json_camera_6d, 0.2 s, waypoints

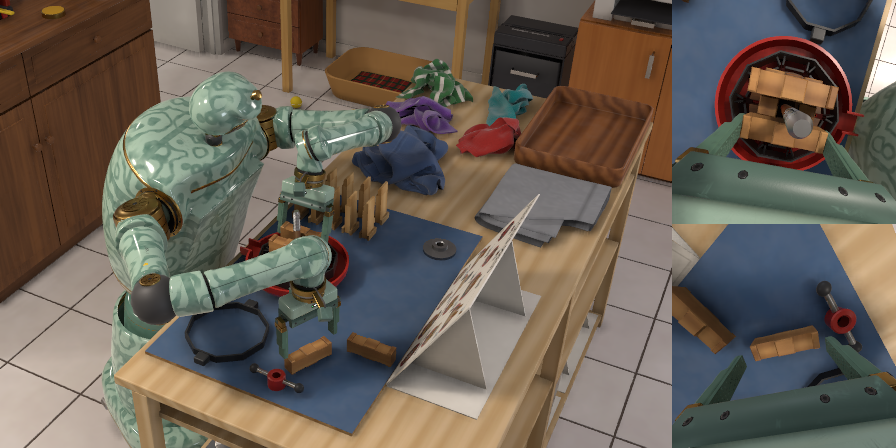R -55 231 1815, -1 82 58, -80 34 -50, 110. L -75 23 2044, -12 92 36, -89 -26 37, 99. Base. Camera 1297, 1 -82 -57
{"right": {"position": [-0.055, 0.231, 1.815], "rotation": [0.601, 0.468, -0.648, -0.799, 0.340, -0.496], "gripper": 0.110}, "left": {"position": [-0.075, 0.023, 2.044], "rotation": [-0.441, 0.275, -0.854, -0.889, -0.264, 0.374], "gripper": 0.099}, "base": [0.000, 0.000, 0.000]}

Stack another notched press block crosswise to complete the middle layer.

{"right": {"position": [-0.056, 0.243, 1.821], "rotation": [0.601, 0.468, -0.648, -0.799, 0.340, -0.496], "gripper": 0.110}, "left": {"position": [-0.075, 0.023, 2.044], "rotation": [-0.441, 0.275, -0.854, -0.889, -0.265, 0.374], "gripper": 0.089}, "base": [0.000, 0.000, 0.000]}
